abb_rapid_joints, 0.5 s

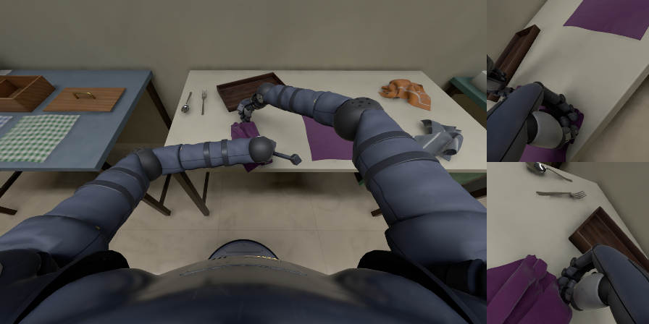R joints 81 8 -106 47 91 -34 7, 710 -11 855, 1 0 -100, 81 58 0, 0, tips 14 41 124, 23 54 125, 6 53 125, -10 41 64, -21 39 58. L joints 58 10 -84 100 25 -80 68, 479 -95 855, 0 0 -100, -94 34 0, 3, tips 15 -38 125, 24 -57 125, 7 -56 125, -10 -40 66, -22 -39 59. Torso joints 705. Base. Head 0 57. Camera 118 0 1402, 54 0 -84, 0 -100 0
T_ROB_R: MoveAbsJ [80.9,8.4,-106.2,47.4,90.7,-34.0,6.5], vmax, fine, tool0;
T_ROB_R: g_MoveTo 0.0;
T_ROB_R: Set_thumb [14.4,41.2,123.8];
T_ROB_R: Set_index [23.0,53.6,124.6];
T_ROB_R: Set_middle [5.8,53.3,124.9];
T_ROB_R: Set_ring [-9.7,40.6,63.8];
T_ROB_R: Set_little [-20.9,39.1,57.7];
T_ROB_L: MoveAbsJ [57.8,10.0,-83.5,99.5,24.7,-80.4,68.0], vmax, fine, tool0;
T_ROB_L: g_MoveTo 3.1;
T_ROB_L: Set_thumb [14.7,-38.1,124.8];
T_ROB_L: Set_index [24.1,-56.9,125.1];
T_ROB_L: Set_middle [6.5,-55.6,125.1];
T_ROB_L: Set_ring [-9.7,-40.1,65.8];
T_ROB_L: Set_little [-21.5,-39.0,59.3];
Set_torso [704.5];
Set_base [0.0,0.0,0.0];
Set_head [0.0,57.3];

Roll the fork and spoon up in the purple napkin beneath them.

T_ROB_R: MoveAbsJ [77.8,5.7,-99.4,43.2,97.8,-37.9,-13.8], vmax, fine, tool0;
T_ROB_R: Set_thumb [15.4,39.2,123.8];
T_ROB_R: Set_index [23.2,54.6,125.0];
T_ROB_R: Set_middle [5.8,53.4,125.0];
T_ROB_R: Set_ring [-9.8,40.8,64.1];
T_ROB_R: Set_little [-20.6,39.1,57.8];
T_ROB_L: MoveAbsJ [57.5,1.1,-83.1,89.7,21.2,-86.8,76.9], vmax, fine, tool0;
T_ROB_L: g_MoveTo 6.7;
T_ROB_L: Set_thumb [15.7,-37.1,123.8];
T_ROB_L: Set_index [24.3,-57.8,125.4];
T_ROB_L: Set_middle [6.3,-60.7,127.8];
T_ROB_L: Set_ring [-9.8,-40.3,65.7];
T_ROB_L: Set_little [-21.1,-39.0,59.9];
